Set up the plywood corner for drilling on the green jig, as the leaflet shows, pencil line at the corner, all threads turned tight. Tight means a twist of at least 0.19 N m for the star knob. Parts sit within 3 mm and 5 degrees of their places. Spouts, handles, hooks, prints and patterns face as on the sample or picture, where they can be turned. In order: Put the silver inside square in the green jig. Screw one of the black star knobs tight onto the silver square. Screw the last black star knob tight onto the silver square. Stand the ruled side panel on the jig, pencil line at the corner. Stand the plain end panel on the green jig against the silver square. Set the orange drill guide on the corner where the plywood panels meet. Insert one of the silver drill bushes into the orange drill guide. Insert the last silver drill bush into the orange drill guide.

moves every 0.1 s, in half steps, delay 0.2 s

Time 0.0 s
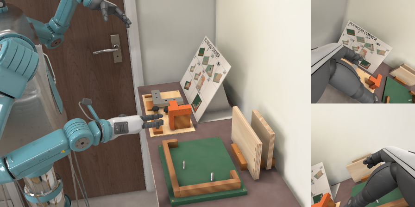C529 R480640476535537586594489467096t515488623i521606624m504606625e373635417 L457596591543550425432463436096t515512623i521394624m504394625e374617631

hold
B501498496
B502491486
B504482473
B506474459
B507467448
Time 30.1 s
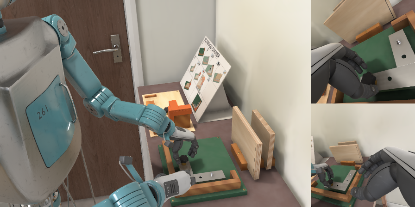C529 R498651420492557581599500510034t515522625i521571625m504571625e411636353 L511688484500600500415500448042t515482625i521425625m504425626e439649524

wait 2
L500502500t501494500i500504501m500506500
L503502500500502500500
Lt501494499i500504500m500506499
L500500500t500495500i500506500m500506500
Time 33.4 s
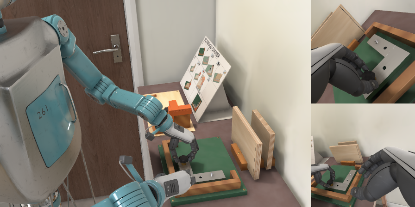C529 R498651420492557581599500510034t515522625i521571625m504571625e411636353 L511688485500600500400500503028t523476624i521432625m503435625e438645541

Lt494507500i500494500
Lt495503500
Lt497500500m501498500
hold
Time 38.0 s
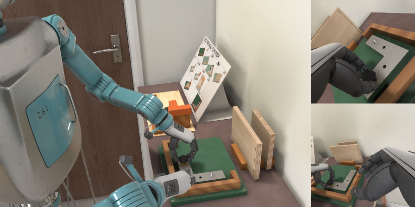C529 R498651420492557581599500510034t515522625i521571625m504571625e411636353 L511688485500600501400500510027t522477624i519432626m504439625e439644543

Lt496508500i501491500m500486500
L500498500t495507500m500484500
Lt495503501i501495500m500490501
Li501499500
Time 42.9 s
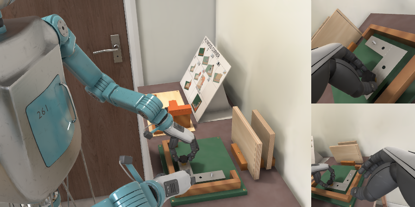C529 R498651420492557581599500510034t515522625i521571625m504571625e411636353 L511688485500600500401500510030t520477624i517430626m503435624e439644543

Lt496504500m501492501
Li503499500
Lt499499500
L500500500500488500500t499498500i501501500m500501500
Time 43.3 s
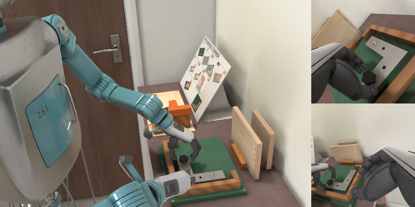C529 R498651420492557581599500510034t515522625i521571625m504571625e411636353 L511688485500600500401500510045t516484624i520423626m504424625e439644543

L500500500500456500500m500501500
L500500500500428500500i500501500
L499500498500414500500
L499500498500422500500e504514417
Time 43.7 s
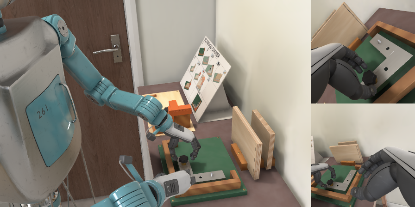C529 R498651420492557581599500510034t515522625i521571625m504571625e411636353 L511688485500600500402500482043t515482624i521424626m504424625e437647535

L499500498500454500500
hold
hold
hold
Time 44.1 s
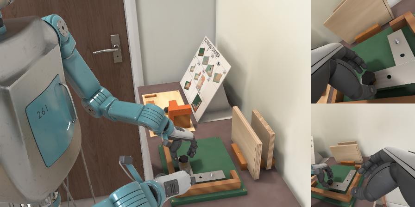C529 R498651420492557581599500510034t515522625i521571625m504571625e411636353 L511688485500600500414500448042t515482624i521425626m504425625e438649524

L502502499i500502500m500501500
L502506499t500496500i500506500m500505500
Lm500505500
Lt500496500i500506500m500505500
Lt500496500i500506500m500505500
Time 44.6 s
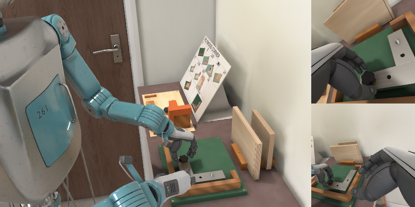C529 R498651420492557581599500510034t515522625i521571625m504571625e411636353 L511688485500600500414500449037t515480624i521428626m504427625e438649523

Li500506500m500505500
Lt500501500i500506500m500505500
L500500500500502500500i500501500m500505500
L500500500500518500500i500500499m500505500
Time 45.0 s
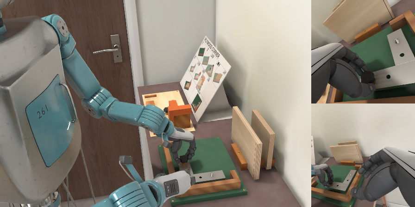C529 R498651420492557581599500510034t515522625i521571625m504571625e411636353 L511688485500600500414500449029t515477624i521434626m504434625e438649523

L497500500500536500500m500506500
L497500500500546500500t501492499i500508498m500502499
L499500498500548500500t501480496i499516496m501505497
L500500497500548500500t502470491i499522493m501509495
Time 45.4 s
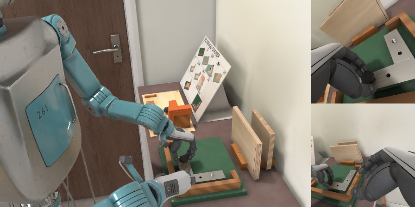C529 R498651420492557581599500510034t515522625i521571625m504571625e411636353 L511688485500600500407500464028t515479624i521433625m504438626e437648530

L500500497500548500500t501474492m501508496
L500500497498548501500t500471490i499523491m501508496
L499500496498546501500t498468488i499526490m501508496
L499500496498536501500t495467487i500527489
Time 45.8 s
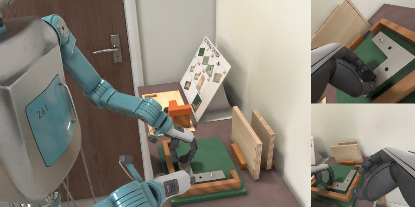C529 R498651420492557581599500510034t515522625i521571625m504571625e411636353 L511688485500600501400500498023t520475624i521435626m504440624e438645540

L500500500500494500500
Lt492468488
Lt492467487m500505498
hold
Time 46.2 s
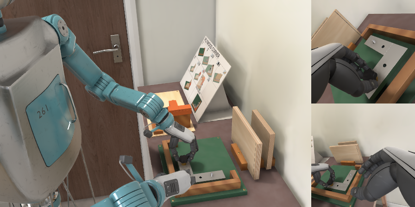C529 R498651420492557581599500510034t515522625i521571625m504571625e411636353 L511688486500600501400500508021t522475624i526436626m505442623e438645542

hold
Lt497473491i493522492m500504499
L498498494t497489498i497508498m500501500
L499498496t500501500i501500500m500499500
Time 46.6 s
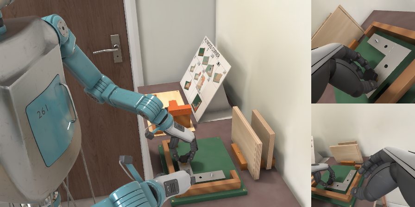C529 R498651420492557581599500510034t515522625i521571625m504571625e411636353 L511688486500600501400500506021t521475624i527436626m505442624e438645542

L500498497i504500500
L499496496t500502499i502499499m500498499
Li501499499m500498499
L500496497t499504500i500495499m500493500
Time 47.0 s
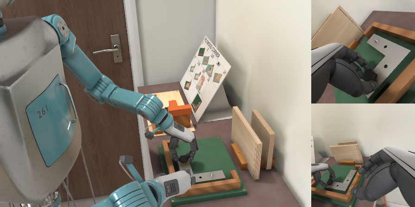C529 R498651420492557581599500510034t515522625i521571625m504571625e411636353 L511688486500600501400500507026t522477624i527433626m504440624e438645542

Lt497508501i499490500m500484501
Lt495505501i497490500m500482501
Li496495500m500489501
Lt497499500i495499500m500498501
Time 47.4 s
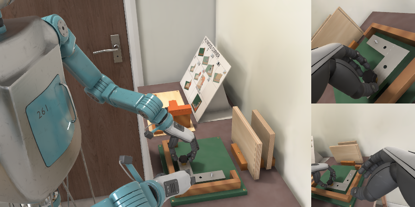C529 R498651420492557581599500510034t515522625i521571625m504571625e411636353 L511688485500600501400500508041t520483625i527426626m504429625e438644542

Li497501500
L500496500i498501500m500502500
L500480500t499500500
L499460506500498500500
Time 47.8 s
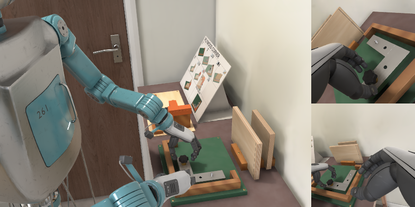C529 R498651420492557581599500510034t515522625i521571625m504571625e411636353 L511688485500600501400500507045t516483625i522423626m504423626e438644542

L497446528500494500500
L494442556500490500500
L491456584500486500500
L489472601500484500500
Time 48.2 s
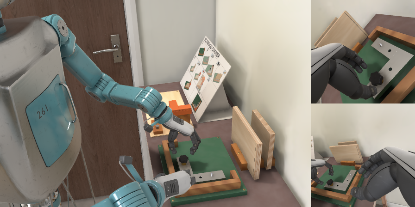C529 R498651420492557582599500510034t515522625i521571625m504571625e411636353 L511679489500600501400500505045t515483625i521423626m504424625e438642546

L487478608500482500500e468466575
L487480608500482500500
L489482607501482502500
L489484607501482502500
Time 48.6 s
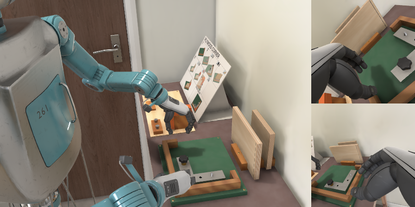C529 R498651420492557582599500510034t515522625i521571625m504571625e411636353 L508672510500600500400500493045t515483625i521423626m504424625e431636562

L489486610500482500500
L489488610500484500500
L489492610500484500500
L489494610502482499500
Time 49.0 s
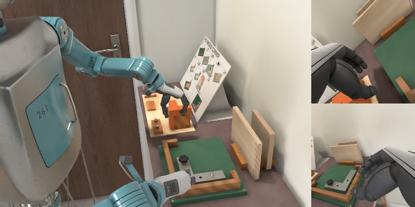C529 R498651420492557582599500510034t515522625i521571625m504571625e411636353 L506669534500600500402500480045t515483625i521423626m504424625e422626574

L489496610502482499500
L489498610500482500500
L489500610501482502500
L489506607501482502500e469482510
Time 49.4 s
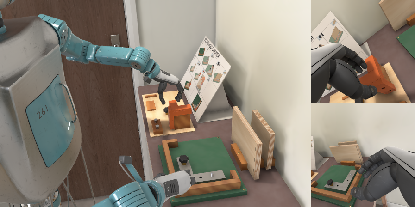C529 R498651420492557582599500510034t515522625i521571625m504571625e411636353 L504668557501600500405500468045t515483625i521423626m504424625e413617581

L490528593500482500500e477496500
L491554574502480499500e487514490
L494578543502482499500
L499590514500488500500
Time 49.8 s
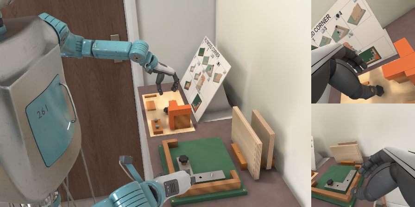C529 R498651420492557581599500510034t515522625i521571625m504571625e411636353 L502672578500600499410500455045t515483625i521423626m504424625e408616581

L500578500500494500500
L500554497
L500528497
hold
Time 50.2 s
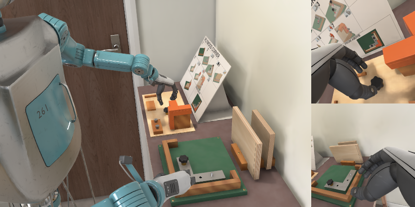C529 R498651420492557581599500510034t515522625i521571625m504571625e411636353 L501688581500600500414500449045t515483625i521423626m504424625e409624576

L500500500
hold
hold
L498514501501498502500t500494500i500505500m500505500
L498528501
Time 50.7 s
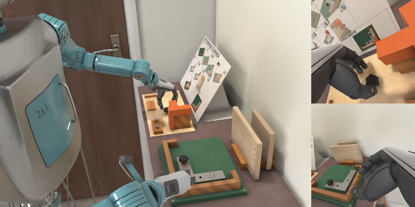C529 R498651420492557581599500510034t515522625i521571625m504571625e411635353 L501690581500600500414500449045t515483625i521423626m504424625e409625576

L500530500502498499500i500505500m500505500
L500524500t500495500i500506500m500505500
L500514500t500495500i500506500m500505500
Lt500495500i500506500m500505500
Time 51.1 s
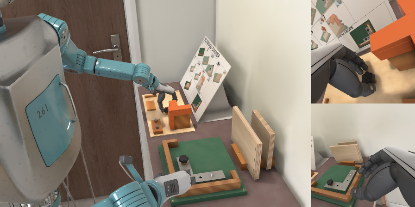C529 R498651420492557581599500510034t515522625i521571625m504571625e411636353 L501696581500600501415501448032t515477625i521430626m504430625e410628573

Lt500500499i500501500m500505500
Lt500495499i500503499m500501500
Lt501486497i500508498m500502499
L500498500t502479494i499512496m500504497
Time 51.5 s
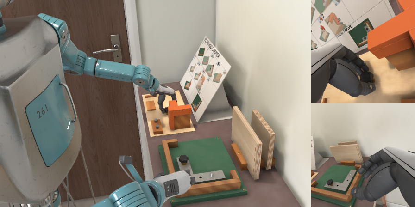C529 R498651420492557581599500510034t515522625i521571625m504571625e411635353 L501696581501600501415501448028t515476625i521433626m504434626e410628573

L500480500t502479494i499513496m500506497
L500454500t502479494m500507497
L500424500499500493500t502480494i500514496
L499404498501500486500e469466525
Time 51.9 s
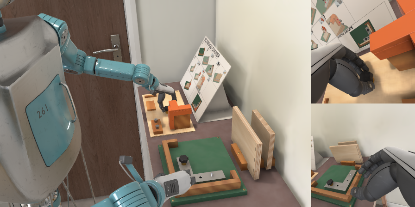C529 R498651420492557581599500510034t515522625i521571625m504571625e411636353 L501692581501600501415501447025t515473624i521434625m504433625e409626574

L500396490504500476500e459476516
L503400475503500472500
L511426444503500475500
L520458414504500479500
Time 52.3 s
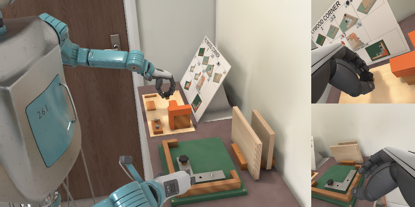C529 R498651420492557581599500510034t515522625i521571625m504571625e411636353 L502671579516599502416515448025t515473624i522434625m504433625e401622577

L528484398503500482500
L530498394501500486500
L530502391500500487500
L531502390501502489500e540552442
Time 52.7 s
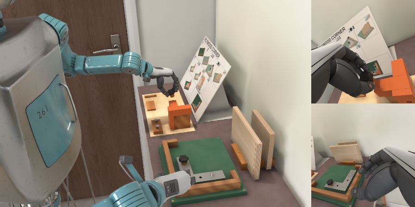C529 R498651420492557581599500510034t515522625i521571625m504571625e411636353 L507666559529596505419527448025t515473624i522434625m504433625e404633569

L530504391501502492500e545548438
L531506392e549546430
L531508392499500498500e552542424
L533508391498500501500e555534422
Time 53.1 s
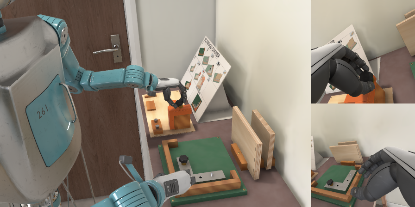C529 R498651420492557581599500510034t515522625i521571625m504571625e411636353 L514666536535594505421532448025t515473624i522434625m504433625e413644555

L533510391498502504500e560528418
L531512392499502508500e563520416
L532516394499500514500e566512413
L534516393498500517500e569500413
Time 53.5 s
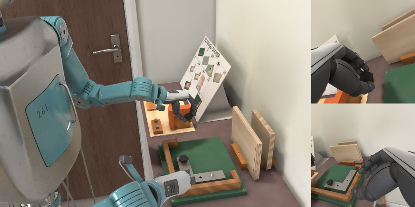C529 R498651420492557581599500510034t515522625i521571625m504571625e411636353 L520668513532595504420529448025t515473624i522434625m504433625e425650537

L534518393495500519500e580486430
L534518393495500522500e591470447
L534520395496500524500e594460447
L533520398498500523500e580458430
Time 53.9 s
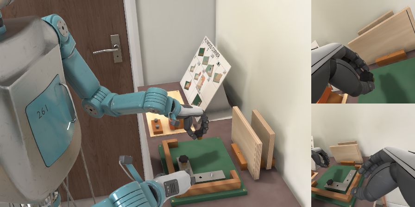C529 R498651420492557581599500510034t515522625i521571625m504571625e411636353 L527672490518598502417517448025t515473624i522434625m504433625e442647522

L531528405496502521500
L527538416497502518500
L517546448497500513500
L507544477
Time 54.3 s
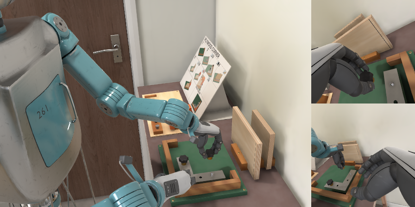C529 R498651420492557581599500510034t515522625i521571625m504571625e411636353 L533679470503600501415503448025t515473624i522434625m504433625e456639505

L502528496
hold
hold
hold
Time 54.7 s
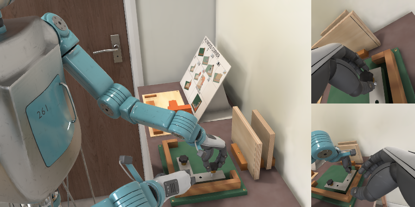C529 R498651420492557581599500510034t515522625i521571625m504571625e411636353 L534684467500600500415501447025t515473624i522434625m504433625e457637502

L497502500
L494504499497502500500
L494506499
L497506500
L497508500
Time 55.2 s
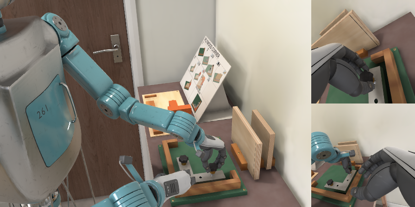C529 R498651420492557581599500510034t515522625i521571625m504571625e411636353 L533685466501600499414500448025t515473624i522434625m504433625e456638502

L499510498
L500510500
L500510500
L500508500
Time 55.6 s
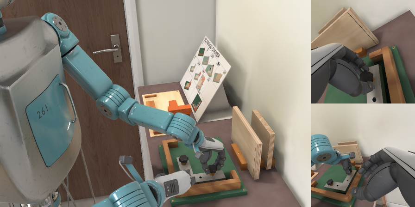C529 R498651420492557581599500510034t515522625i521571625m504571625e411636353 L533687466501600499414500448025t515473624i522434625m504433625e455638502

Lt503480494i498514496m501507498
hold
hold
Lt502490498i500507498m500503499
L498502501t500499500i501500500m499500500
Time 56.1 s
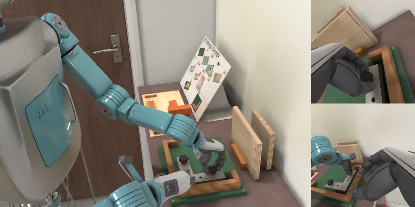C529 R498651420492557581599500510034t515522625i521571625m504571625e411636353 L533687466501600499414500448026t515474625i521433625m504433625e455638502

Lt500501500i501499500m500499500
L498500501t500501500i500498500m500498500
Lt500502500i500498500m500498500
L503500497t500502500i500498500m500497500
L526502481t500507500i500493500m500493500e530470483
L543504473501500502500t500506500m500495500e552450476
L523502512t500504500e532478518
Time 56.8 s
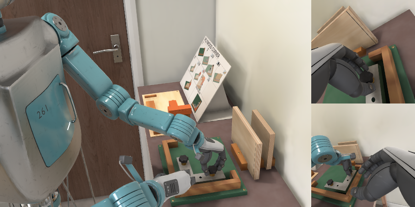C529 R498651420492557581599500510034t515522625i521571625m504571625e411636353 L535688465500600499414500448034t515478625i522429626m504428625e457636501

L486500555i499499500m500499500e492522566
L452500562
L442500542
L457500491t497495499
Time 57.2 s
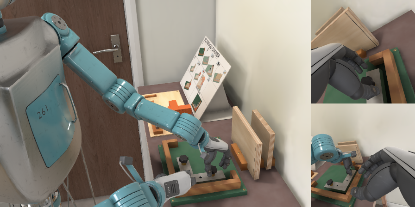C529 R498651420492557581599500510034t515522625i521571625m504571625e411636353 L533688471500600500415500448046t517486625i521425626m504425625e458637509

L483500447t499498500
L519500428
L547500431e543450426
L552500463i501507499e546448455
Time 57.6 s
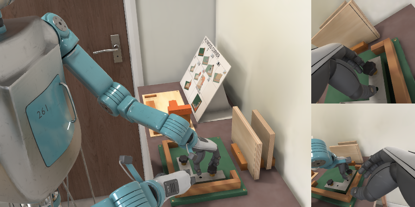C529 R498651420492557581599500510034t515522625i521571625m504571625e411636353 L530688465500600500415500448046t515482625i520419626m504423625e457638505

L545500507i500502500m501504500e533468494
L516500551m500501500e506506542
L482500574i500499500e482534576
L455500562
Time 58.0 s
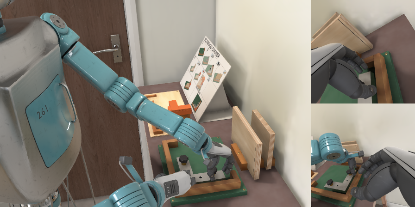C529 R498651419492557581599500510034t515522625i521571625m504571625e411636353 L538688464500600500414500448042t515481625i521425626m504425625e463632502

L443500541
L457500491t498495499
L481502448t500499499
L519500428
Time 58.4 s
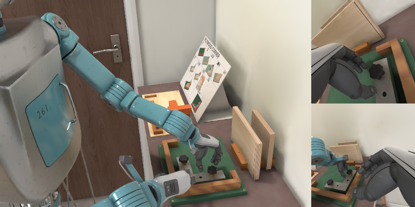C529 R498651420492557581599500510034t515522625i521571625m504571625e411636353 L528688472500600499414500448042t515482625i521424625m504425625e457639513

L547500431t500501500
L554500462i500507500
L543500506i500502500m501504499
L516500551m500501500
